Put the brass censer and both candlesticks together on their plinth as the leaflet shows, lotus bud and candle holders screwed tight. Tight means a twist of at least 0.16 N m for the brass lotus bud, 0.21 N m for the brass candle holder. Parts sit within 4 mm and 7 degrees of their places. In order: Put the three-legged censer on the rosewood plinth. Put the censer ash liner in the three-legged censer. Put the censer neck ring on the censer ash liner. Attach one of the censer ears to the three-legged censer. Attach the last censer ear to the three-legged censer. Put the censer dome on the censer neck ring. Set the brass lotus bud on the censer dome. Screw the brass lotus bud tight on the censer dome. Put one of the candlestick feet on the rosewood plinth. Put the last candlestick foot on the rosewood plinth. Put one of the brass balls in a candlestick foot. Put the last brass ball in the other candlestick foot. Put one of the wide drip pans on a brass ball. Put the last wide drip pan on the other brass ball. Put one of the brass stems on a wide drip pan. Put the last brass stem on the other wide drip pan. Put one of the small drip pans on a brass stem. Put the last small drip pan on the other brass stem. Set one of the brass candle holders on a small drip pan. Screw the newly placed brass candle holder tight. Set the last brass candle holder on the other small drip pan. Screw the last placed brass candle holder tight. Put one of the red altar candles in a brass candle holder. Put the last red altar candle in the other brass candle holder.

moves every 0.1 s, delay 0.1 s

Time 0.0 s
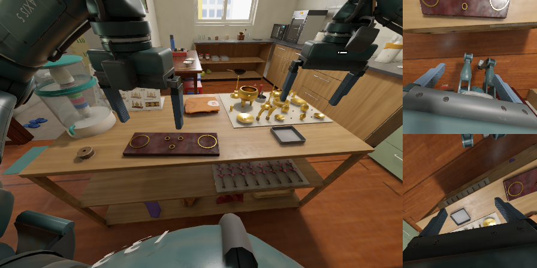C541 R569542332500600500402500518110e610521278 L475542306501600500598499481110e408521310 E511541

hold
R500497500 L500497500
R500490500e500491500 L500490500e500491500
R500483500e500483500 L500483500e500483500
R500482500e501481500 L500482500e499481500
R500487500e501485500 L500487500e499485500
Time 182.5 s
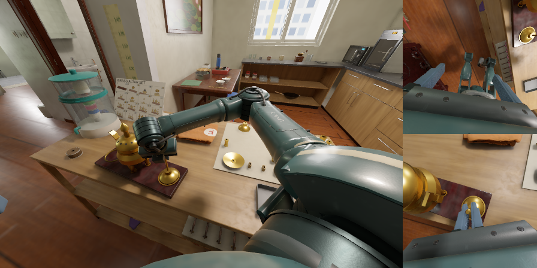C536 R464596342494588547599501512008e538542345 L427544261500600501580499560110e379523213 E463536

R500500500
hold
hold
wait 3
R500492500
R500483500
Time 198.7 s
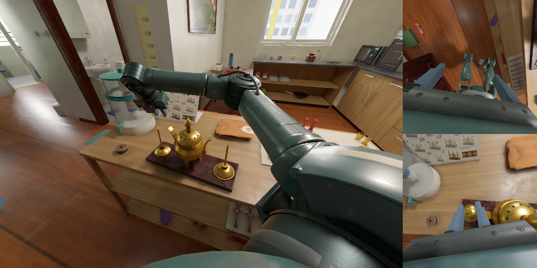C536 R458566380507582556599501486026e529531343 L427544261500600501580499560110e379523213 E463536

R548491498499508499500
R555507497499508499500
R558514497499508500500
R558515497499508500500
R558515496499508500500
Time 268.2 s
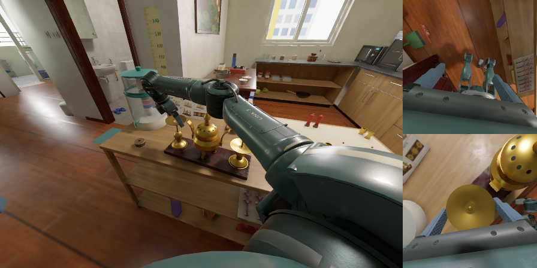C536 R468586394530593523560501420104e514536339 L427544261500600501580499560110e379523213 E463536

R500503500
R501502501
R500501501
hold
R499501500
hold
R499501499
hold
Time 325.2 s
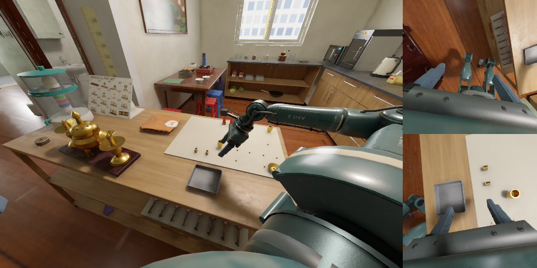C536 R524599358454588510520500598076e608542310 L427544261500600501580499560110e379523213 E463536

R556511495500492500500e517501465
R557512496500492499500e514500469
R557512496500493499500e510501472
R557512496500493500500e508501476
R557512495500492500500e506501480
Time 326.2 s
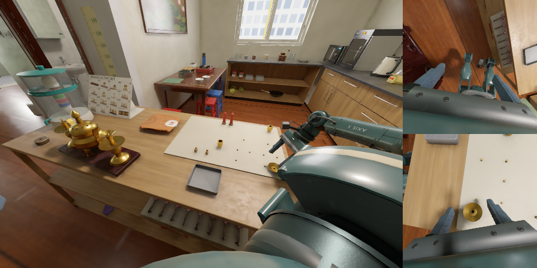C536 R581610354452588497494500600076e619543283 L427544261500600501580499560110e379522213 E463536

hold
hold
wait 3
R499500501
hold
hold
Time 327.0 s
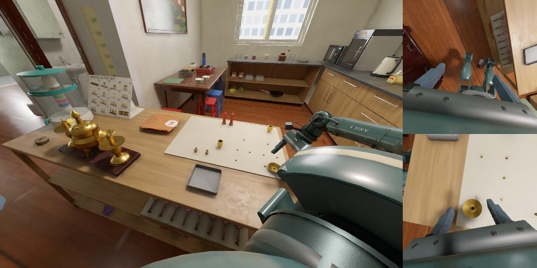C536 R582610354452588497494500600076e619543283 L427544261500600501580499560110e379522213 E463536

hold
R500506500
R501512500
R501519500
R500523500500500499500
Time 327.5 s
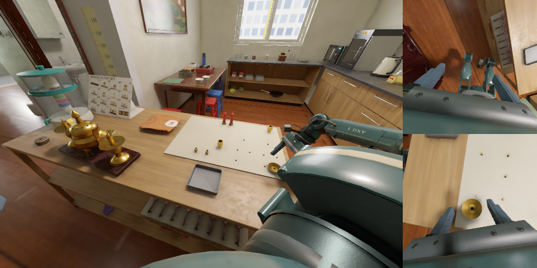C536 R583614354452588497494500600076e619544284 L427544261500600501580499560110e379522213 E463536

R500523500
R500519500
R500514500500500500500
R500510500
R500505500
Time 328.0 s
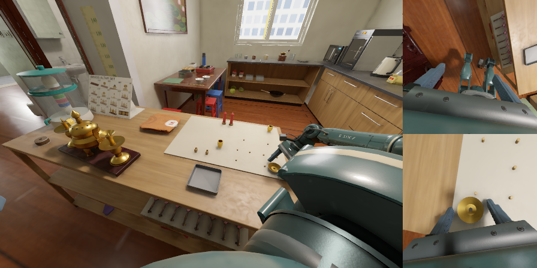C536 R582624354453588497494500600076e618545288 L427544261500600501580499560110e379522213 E463536

hold
hold
R500500500500500500473
hold
hold
hold
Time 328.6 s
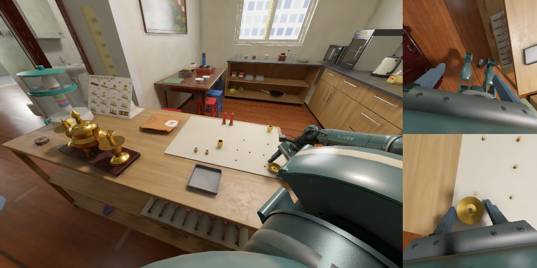C536 R582625355453588497494500600063e618545288 L427544261500600501580499560110e379522213 E463536

hold
hold
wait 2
R500493500
R500484500e502500492
R500471500e503498488
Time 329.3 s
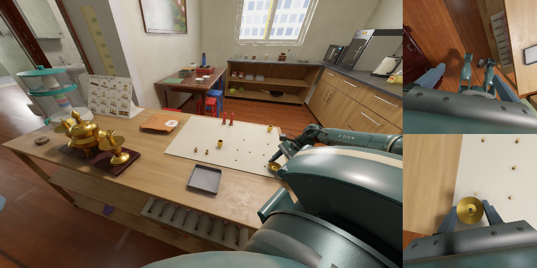C536 R582623355453588497494500600057e618545288 L427544261500600501580499560110e379522213 E463536

R500462500e503495488
R500466499e502495491
R500476500e501498496
R500488501
hold
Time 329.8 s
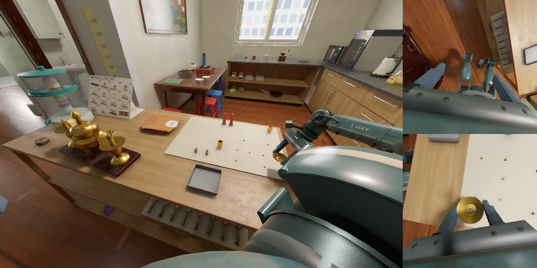C536 R583608354453588497494500600057e619544283 L427544261500600501580499560110e379523213 E463536

hold
hold
B501501500
B502503500
B504506500
B507509500
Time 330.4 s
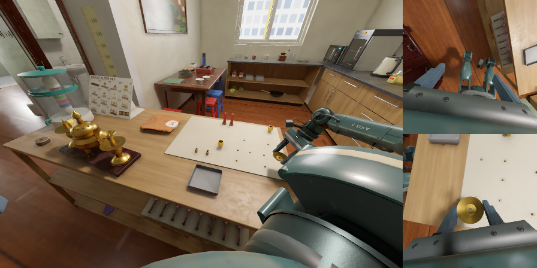C536 R583607354453588497494500600057e620544283 L427544261500600501580499560110e379523213 E463536

B510511500
B512514500
B513517501
B515520501
B518522500
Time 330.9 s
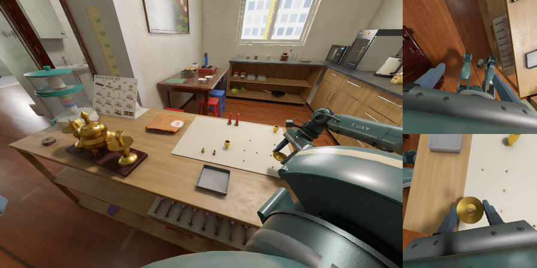C536 R583607354453588497494500600057e621544283 L427544261500600501580499560110e380523213 E463536

B520525500
B521527500
B522529501
B524530501
B526532500
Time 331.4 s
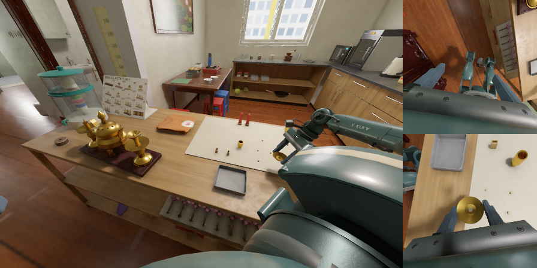C536 R583607355453588497494500600057e621544283 L427544261500600501580499560110e381523213 E463536

B527534500
B528536501
B529536501
B530537500
B530538500
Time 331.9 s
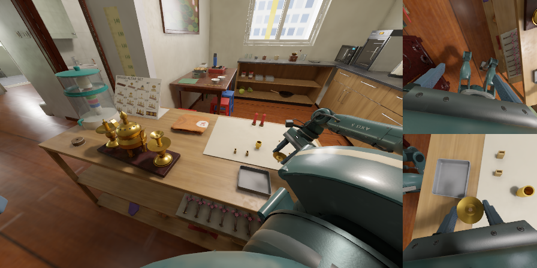C536 R583607355453588497494500600057e622544283 L427544261500600501580499560110e381523212 E463536

B530538501
B530539501
B530539501
B531539500
B530538500
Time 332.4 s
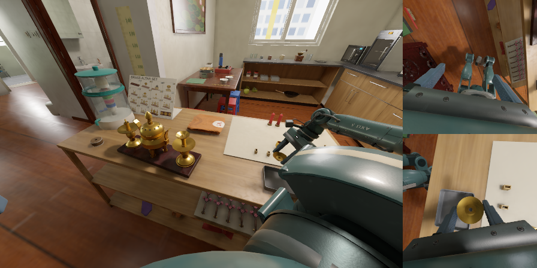C536 R583607354453588497494500600057e622544283 L427544261500600501580499560110e382523213 E463536

B529537501
B529536501
B528534500
B526533500
B525532501
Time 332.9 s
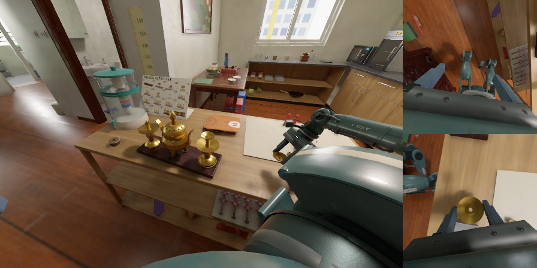C536 R583607354453588497494500600057e622544283 L427544261500600501580499560110e381523212 E463536

B524531501
B522528500
B521526500
B519524501
B517522501
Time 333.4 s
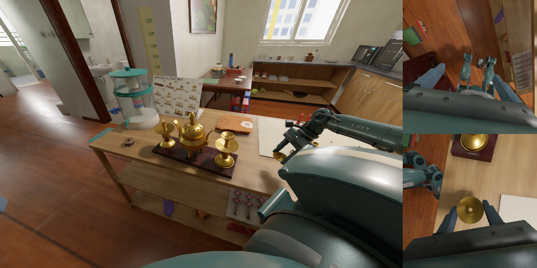C536 R583607354453588497494500600057e621544283 L427544261500600501580499560110e381523213 E463536

B515519500
B513516500
B511513500
B509511500
B506508500
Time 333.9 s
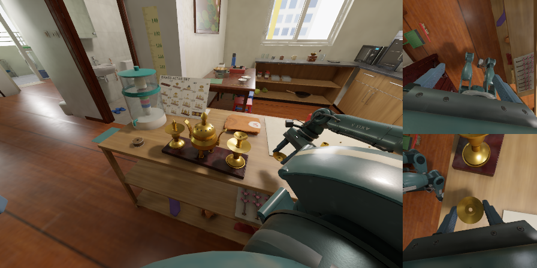C536 R583607354453588497494500600057e620544283 L427544261500600501580499560110e380523212 E463536

B503505500
hold
hold
hold
hold
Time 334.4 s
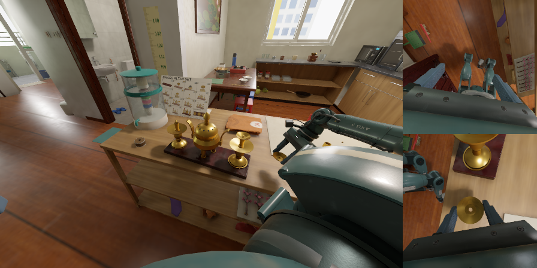C536 R583607354453588497494500600057e619544283 L427544261500600501580499560110e379523213 E463536

hold
R500491500
R499481502
R490472510
R480468520
R469474531
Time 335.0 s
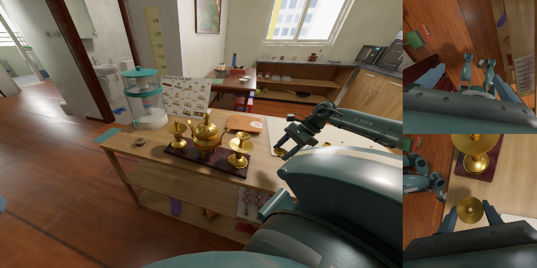C536 R581600356453588497494500600057e619543284 L427544261500600501580499560110e379523213 E463536

R462484539500499500500
R459489542
R458491543
R458492542
R458491542501499500500
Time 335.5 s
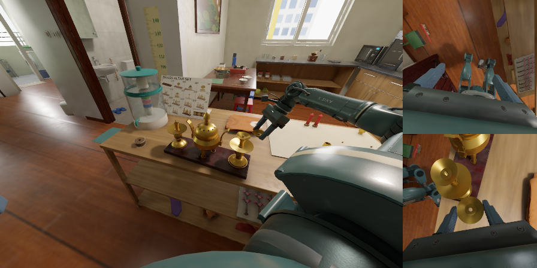C536 R560590377453588496493501600057e610542307 L427544261500600501580499560110e379523213 E463536

R458491542
R457491542e458499542 Le500500500
R454490537
R451488530501499500500
R447488522
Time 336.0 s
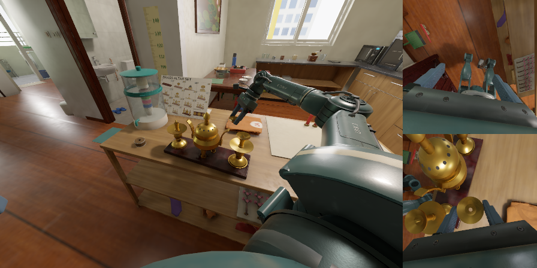C536 R535585398453588495491501600057e588542331 L427544261500600501580499560110e379523212 E463536

R444486514
R442486503
R442487495500499500500
R443486490
R444487487e474491507
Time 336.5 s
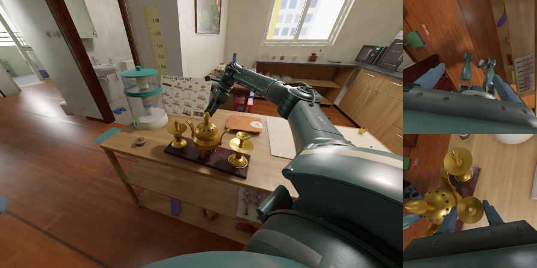C536 R504578403453588494490501599057e567540341 L427544261500600501580499560110e379523213 E463536

R446491486501499500500e474491506
R451495487
R468505491
R486513496
R497510499
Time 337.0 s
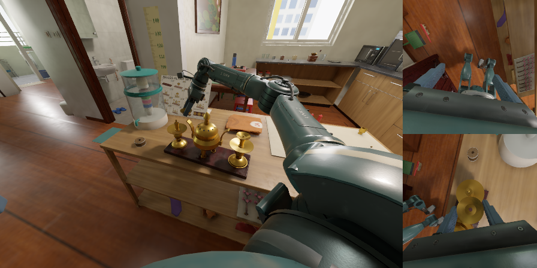C536 R478575396454589494489500599057e554537344 L427544261500600501580499560110e379523213 E463536

hold
R500500500
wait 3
R501500500
hold
R501500500
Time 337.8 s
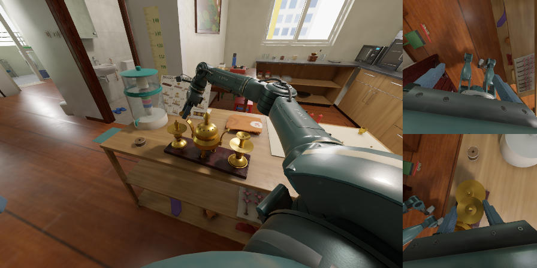C536 R477578396453588494489500599057e554538344 L427544261500600501580499560110e379523213 E463536

hold
hold
R493500499
R484501498
R476503498
R475504498
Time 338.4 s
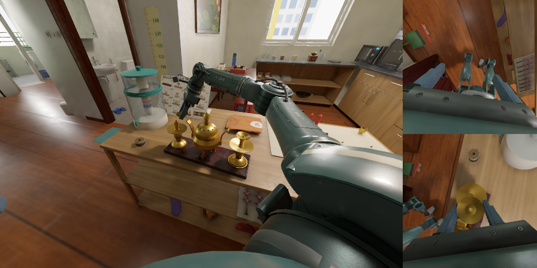C536 R472578395453588494489501599057e551538345 L427544261500600501580499560110e379523213 E463536

R482506498
R490507499500500501500
R496505500
hold
hold
